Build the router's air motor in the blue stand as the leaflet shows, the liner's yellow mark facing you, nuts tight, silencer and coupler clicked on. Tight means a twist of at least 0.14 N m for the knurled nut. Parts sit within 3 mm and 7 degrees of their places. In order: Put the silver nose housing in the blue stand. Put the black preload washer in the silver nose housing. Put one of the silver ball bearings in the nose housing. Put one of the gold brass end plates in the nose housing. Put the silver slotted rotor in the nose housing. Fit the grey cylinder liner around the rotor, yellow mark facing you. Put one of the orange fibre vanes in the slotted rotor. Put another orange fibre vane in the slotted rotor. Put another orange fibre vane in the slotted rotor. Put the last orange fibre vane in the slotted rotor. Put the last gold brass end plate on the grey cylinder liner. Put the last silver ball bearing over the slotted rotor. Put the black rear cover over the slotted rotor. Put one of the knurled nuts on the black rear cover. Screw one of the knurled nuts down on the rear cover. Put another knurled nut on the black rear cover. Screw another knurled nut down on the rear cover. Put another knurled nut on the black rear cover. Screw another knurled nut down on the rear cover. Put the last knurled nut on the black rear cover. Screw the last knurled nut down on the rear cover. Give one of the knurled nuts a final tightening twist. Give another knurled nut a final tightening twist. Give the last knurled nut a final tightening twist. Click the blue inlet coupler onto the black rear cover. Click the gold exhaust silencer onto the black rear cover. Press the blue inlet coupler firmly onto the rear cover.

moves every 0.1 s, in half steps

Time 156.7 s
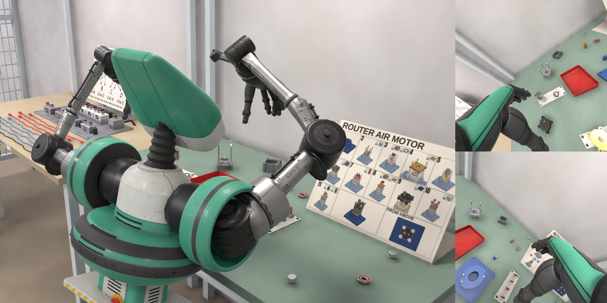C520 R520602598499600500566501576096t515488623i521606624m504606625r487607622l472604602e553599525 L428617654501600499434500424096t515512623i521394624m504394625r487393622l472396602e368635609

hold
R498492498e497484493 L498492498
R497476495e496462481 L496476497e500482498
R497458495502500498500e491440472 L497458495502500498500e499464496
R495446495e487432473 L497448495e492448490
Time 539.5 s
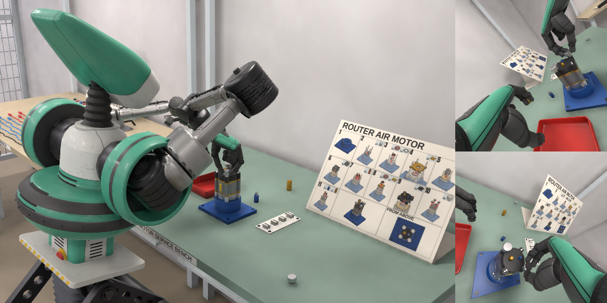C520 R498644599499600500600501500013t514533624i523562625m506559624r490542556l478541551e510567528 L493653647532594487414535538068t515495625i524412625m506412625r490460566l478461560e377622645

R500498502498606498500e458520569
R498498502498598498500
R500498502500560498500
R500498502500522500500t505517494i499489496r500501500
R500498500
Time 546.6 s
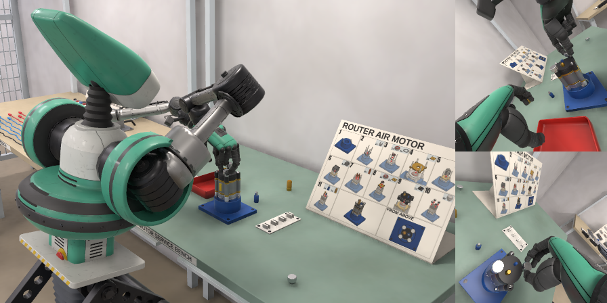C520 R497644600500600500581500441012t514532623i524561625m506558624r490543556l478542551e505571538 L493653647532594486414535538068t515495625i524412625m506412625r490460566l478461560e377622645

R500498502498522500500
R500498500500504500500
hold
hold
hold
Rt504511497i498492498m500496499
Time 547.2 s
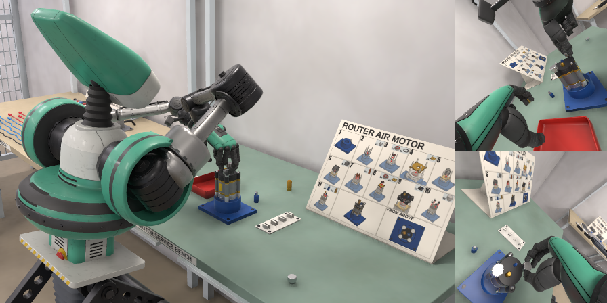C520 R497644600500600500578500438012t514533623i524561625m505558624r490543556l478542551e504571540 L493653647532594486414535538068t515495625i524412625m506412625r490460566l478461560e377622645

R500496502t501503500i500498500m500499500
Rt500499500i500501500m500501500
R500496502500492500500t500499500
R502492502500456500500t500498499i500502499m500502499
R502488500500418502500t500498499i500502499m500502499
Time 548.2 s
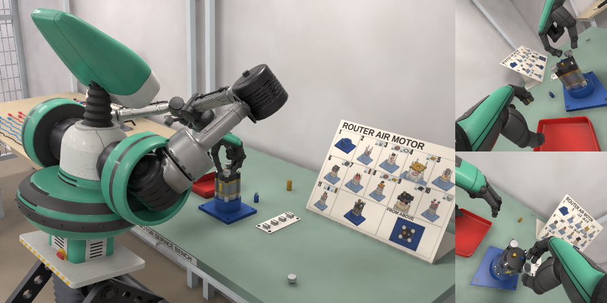C520 R498642600500600499585500552028t515525624i524568625m506568625r490541561l478539556e516567518 L493653647532594486414535538068t515495625i524412625m506412625r490460566l478461560e377622645

R500500498500396502500r500500502l501500504
R500500500502396502500r500500502e547542415
R500500500502398502500r500500502
R500500498500404502500r500500502l500500501
R502500500499412504500r500500502
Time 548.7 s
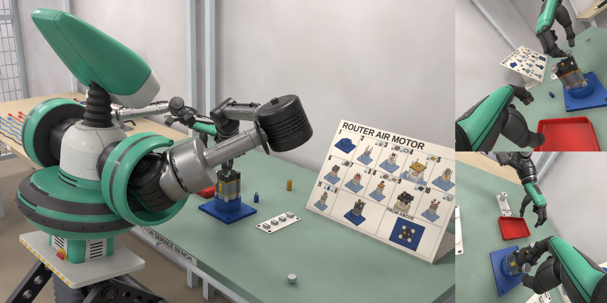C520 R498641600501600499507501600028t515525624i524569625m506568625r490540564l479539559e528578498 L493653647532594486414535538068t515495625i524412625m506412625r490460566l478461560e377622645

R502500500499416504500r500500502
R500502500500418502500e526578503
R502502500499416504500e523586519
R504502501499408504500
R502500500499400504500
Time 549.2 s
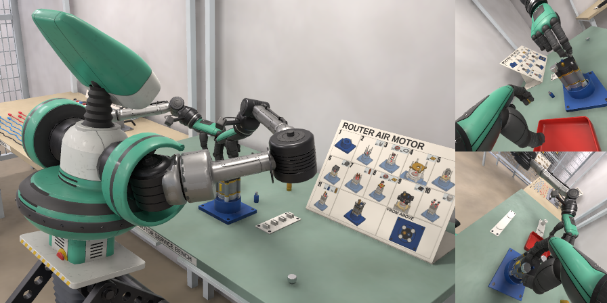C520 R499641600501600500431500573028t515525624i524569625m506568625r490540566l479539560e533596501 L493653647532594487414534538068t515495625i524412625m506412625r490460566l478461560e377622645

R498502500498394502500
R498502502498394502500e483526590
R498502502498394502500
R498502502498394502500e463502599
R496504501498396502500e455490595
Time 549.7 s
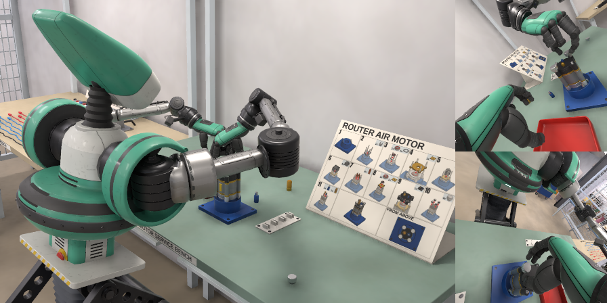C520 R498642600500600501402500482028t515525624i524569625m506568625r490540566l479539560e528603523 L493653647532594487414534538068t515495625i524412625m506412625r490460566l478461560e377622646

R496504501496402501500
R498502500496438499500
hold
R500500498
hold
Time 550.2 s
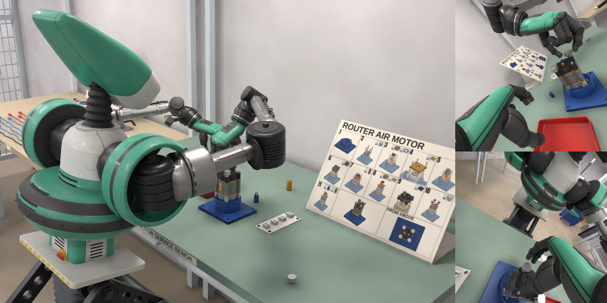C520 R498643600500600500415500448028t515525624i524569625m506568625r490540566l479539560e522602535 L493653647532594487414535538068t515495625i524412625m506412625r490460566l478461560e377623646

hold
hold
hold
R500502500
hold
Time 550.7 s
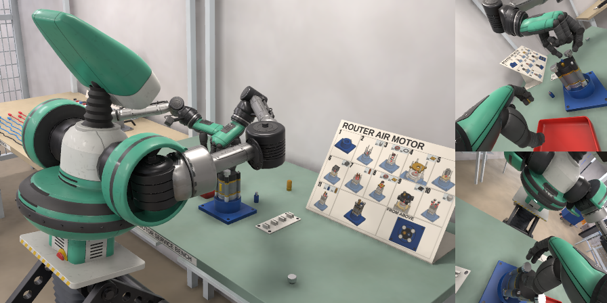C520 R498643600500600500415500448028t515525624i524569625m506568625r490540566l479539560e521602535 L493653647532594486414535538068t515495625i524412625m506412625r490460566l478461560e377623646

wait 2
Rt500505500i500496500m500495500
R500502500i500491500
Rm500495500
Rt500504500i500496500m500495500
Ri500501500m500496500
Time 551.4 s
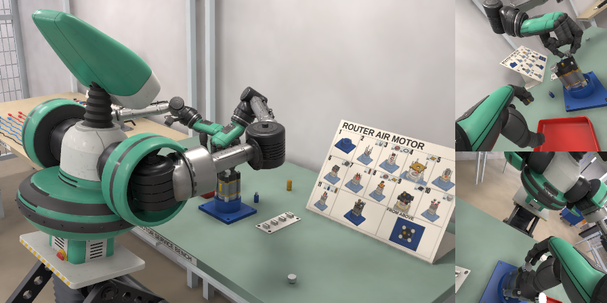C520 R498644600500600500415500448018t515530624i524562626m506563625r490540566l479539560e521603535 L493653647532594486414535538068t515495625i524412625m506412625r490460566l478461560e377623646

R500500500500506500500t501500500i500499500m500500499e502492492
R500500498502542500500t501507498i499495499m500498499r500500499l500500499e522492461
R500500498502582498500t501513496i499491498m500496498r500500497l501500497
R503502496500602500500t501511497i499493498
R501500496502606500500t503512497i499493498r500500497e541494402
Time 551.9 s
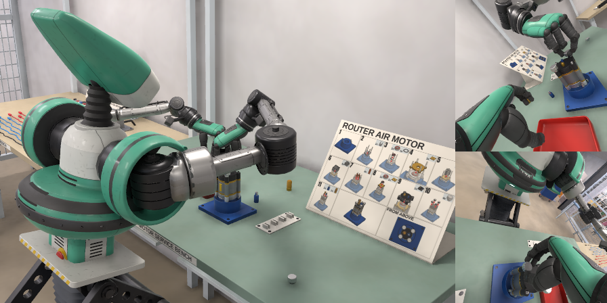C520 R498644600501600500400501496013t513532624i524561625m507559624r490540563l479539557e528602523 L493653647532594486414535538068t515495625i524412625m506412625r490460566l478461560e377622645

R501500496502606500500t504513496i498492497m499496498r500500497l501500498
R499500496502606500500t505515495i498491497m499495498l500500498
R499500496502606500500t505517494m499494497r500500497l500500498e512468415
R496500497502604500500i498490497r500500497l500500498
R496498497502596500500t506516495m500495498l500501498e491440449
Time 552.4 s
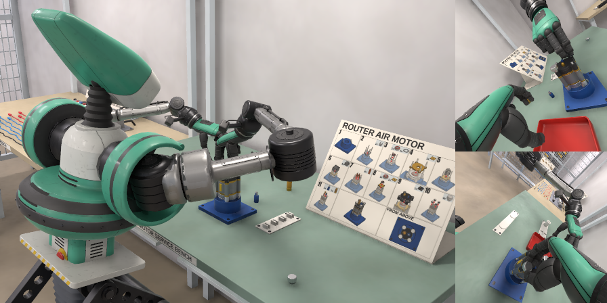C520 R499644600501600499442501582012t513532623i524561625m505559624r490540560l479539554e533595500 L493653647532594486414535538068t515495625i524412625m506412625r490460566l478461560e377622645

R496498497502590500500r500501497l500501498
R496498499502586500500e480434488
R496498499500584498500
R496498499500586498500r499501499l500501499e473440525
R496498499500594498500e467440545
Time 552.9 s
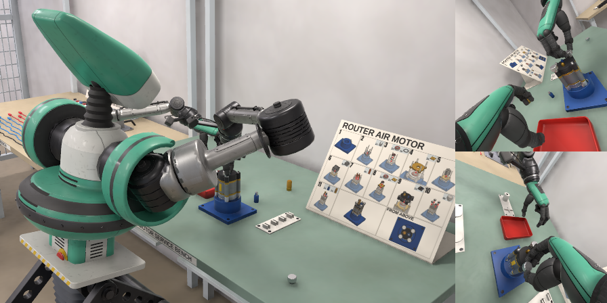C520 R499644600499600500520500598013t513532624i523561625m506559624r490541557l479541552e528578499 L493653647532594486414534538068t515495625i524412625m506412625r490460566l478461560e377622645

R496498499500602498500e461444566
R496498501500606498500i499489496r500502499l500501499
R498498502501606496500e448462592
R498498502499606496500
R498498502498606498500e444486591
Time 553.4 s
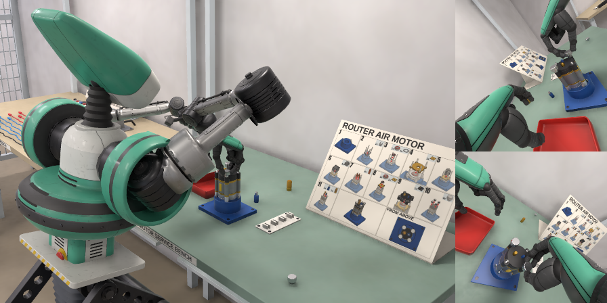C520 R498644599499600500592501539012t513532624i524561625m506558624r490543556l478542551e516568519 L493653647532594486414534538068t515495625i524412625m506412625r490460566l478461560e377622645

R497498504500604498500
R497498504498604498500
R497498504498606498500t507517494e458520571
R497498504498600498500
R498498502500562498500
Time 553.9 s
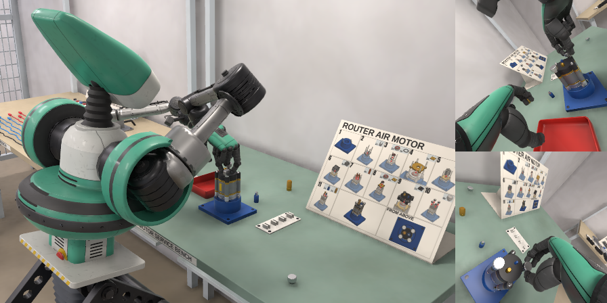C520 R497644600500600500584500446012t513533623i525561625m506559624r490543556l478542551e505571538 L493653647532594487414534538068t515495625i524412625m506412625r490460566l478461560e377622645

R498498502500522500500
hold
Rt508515495i497488496
R500498502t506512497i497491497m500496498
Rt502504499i499497499m500499499
R500496500t500499500i500501500m500501500
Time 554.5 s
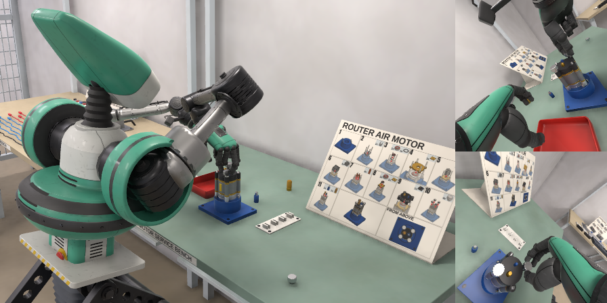C520 R497644600500600500578500438013t513532623i525562626m506560624r490543556l478542551e504572540 L493653647532594486414535538068t515495625i524412625m506412625r490460566l478461560e377622645

Rt500499500m500501500
Rt500498500i500502500m500502500
R500496502t500498500i500502500m500502500
Rt501494500i500506500m500506500r500499501l500499501
Rm500507500r500499502
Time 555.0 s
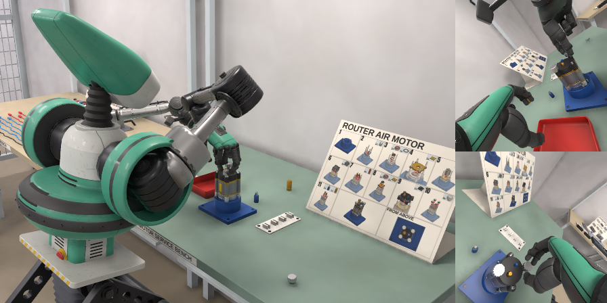C520 R497643600500600500578500438023t513528624i525567626m506565624r490543556l478542551e504572540 L493653647532594486414535538068t515495625i524412625m506412625r490460566l478461560e377622645

R500498498t502496501i499504500m501506501r500498506l500499504
R500488498r500499504l501498506
R500474500r500499507
R500466500t501499500r500499505l500500503
R500466498r500498503l500500502
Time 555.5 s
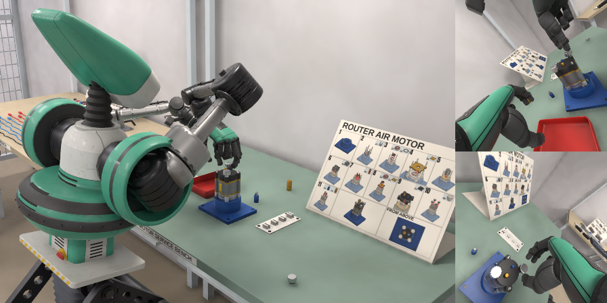C520 R497638600500600500578500438030t515525624i524569626m507570625r490540565l478540557e504570539 L493653647532594486414535538068t515495625i524412625m506412625r490460566l478461560e377622645

R500480500r500500502
R500494500r500500501
Rl501500501
hold
hold
hold
Rl500499501
R500498498
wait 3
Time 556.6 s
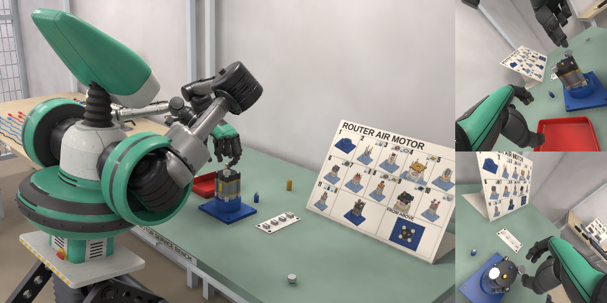C520 R497636600500600500578500438030t515524624i524569626m507570625r490540566l479539560e504569538 L493653647532594486414535538068t515495625i524412625m506412625r490460566l478461560e377622645

R511486484500484500500t500498500i500502500m500502500e507482477
R525472468500466500500
R534468452500448500500
R538472442500436500500
R538482442500430502500
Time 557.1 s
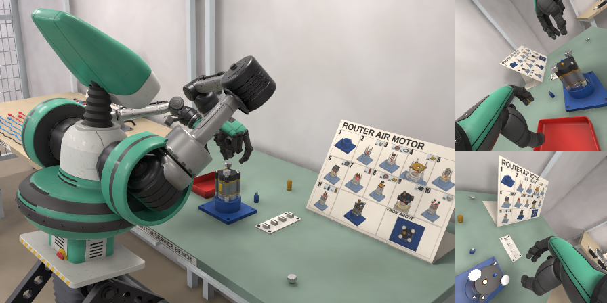C520 R504630590500600500595500470034t515522624i524571626m507571625r490540566l479539560e512563521 L493653647532594486414535538068t515495625i524412625m506412625r490460566l478461560e377622645

R533490445500428502500e545500382
R531496447500428500500e540512377
R528500448500428500500e538532375
R526504448500428500500e535550374
R526506450500428500500e527566373
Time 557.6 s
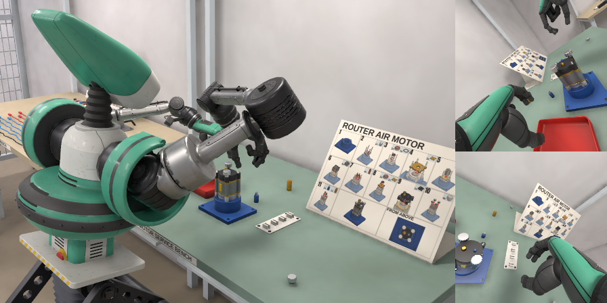C520 R513629576500600500592500538034t515522624i524571626m507571625r490540566l479539560e523570487 L493653647532594486414535538068t515495625i524412625m506412625r490460566l478461560e377622645

R526506450500428502500e514578372
R526510448498428502500
R526512448500426500500
R527514446500426500500
R529516443500428500500
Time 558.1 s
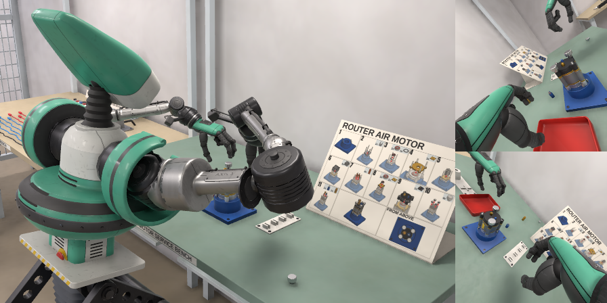C520 R521632562500600500547500588034t515522624i524571626m507571625r490540566l479539560e523594456 L493653647532594486414535538068t515495625i524412625m506412625r490460566l478461560e377622645

R533520437500428502500
R537526424500436502500
R544534411500448500500
R546542401498470500500e444576451
R546548397498488500500
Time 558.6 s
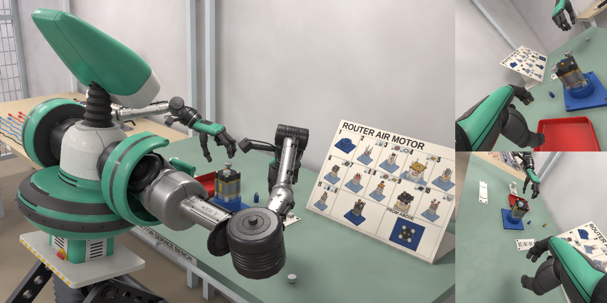C520 R532641540500600501498499600034t515522624i524571626m507571625r490540566l479539560e510616438 L493653647532594486414535538068t515495625i524412625m506412625r490460566l478461560e377622645

R544554397
R540560398e431560468
R532564408e437550478
R523564423e444538483
R505560452e456524487
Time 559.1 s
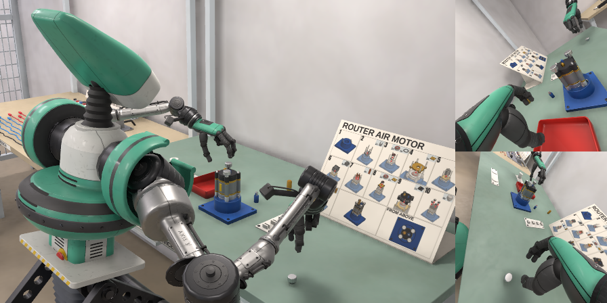C520 R542657514500600501497499600034t515522624i524571626m507571625r490540566l479539560e491632430 L493652647532594486414535538068t515495625i524412625m506412625r490460566l478461560e377622645

R485556483e467516492
R484544501
R489532504
R495516503
hold
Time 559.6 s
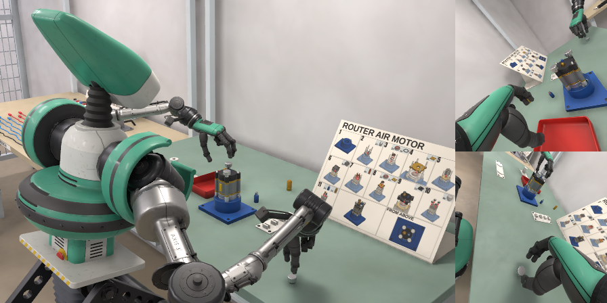C520 R539668512500600500497500600034t515522624i524571626m507571625r490540566l479539560e486634429 L493653647532594486414535538068t515495625i524412625m506412625r490460566l478461560e377622645

R500500500
hold
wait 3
R500512498
R501524496
R501530496
